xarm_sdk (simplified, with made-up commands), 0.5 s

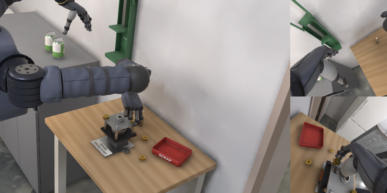R 536 -177 131, 0 0 -100, -23 -97 0, 28, tips 14 25 124, 23 68 125, 6 68 125, -10 40 66, -21 39 59. L 479 182 402, 0 0 -100, -100 0 0, 96, tips 15 12 123, 21 -106 124, 4 -106 125, -13 -107 122, -28 -104 102. Camera -302 -1082 958, 61 62 -50, 76 -64 12
right.set_servo_cartesian([535.7, -177.3, 130.9, -179.8, -0.1, -13.6])
right.set_gripper_position(247)
right.move_thumb(14.5, 25.1, 123.9)
right.move_index(23.5, 68.2, 125.0)
right.move_middle(5.9, 67.9, 125.0)
right.move_ring(-9.7, 40.3, 65.8)
right.move_little(-21.0, 39.1, 59.2)
left.set_servo_cartesian([479.0, 181.7, 402.5, 179.9, 0.0, -90.0])
left.set_gripper_position(850)
left.move_thumb(15.1, 12.0, 123.1)
left.move_index(21.1, -105.7, 124.2)
left.move_middle(4.0, -106.2, 125.3)
left.move_ring(-12.5, -106.9, 121.5)
left.move_little(-28.1, -104.4, 102.2)

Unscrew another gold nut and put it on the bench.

right.set_servo_cartesian([535.9, -177.9, 131.8, -179.8, -0.1, -8.9])
right.set_gripper_position(174)
right.move_thumb(15.5, 29.1, 123.9)
right.move_index(23.5, 64.2, 125.0)
right.move_middle(5.9, 63.7, 125.0)
right.move_little(-21.6, 39.8, 58.4)
left.set_servo_cartesian([478.4, 181.0, 402.9, 179.9, 0.0, -90.0])
